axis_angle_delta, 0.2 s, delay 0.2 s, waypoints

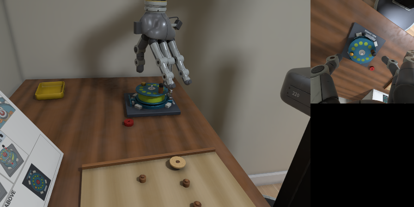R 431 -310 913, 0 0 -100, -31 95 0, 117, tips 0 -71 176, 30 122 159, 0 69 178, -30 125 157. Base. Camera 639 310 1143, -30 -84 -46, -95 32 5

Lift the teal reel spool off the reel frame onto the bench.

position: -0.1 -0.1 -5.2; rotation: 0.43 0.14 0.89 0.9; gripper: 11.8; thumb: 0.0 0.0 0.0; index: 0.0 0.2 -0.2; middle: 0.0 0.0 0.0; ring: 0.0 0.0 0.0
base: 0.0 0.0 0.0
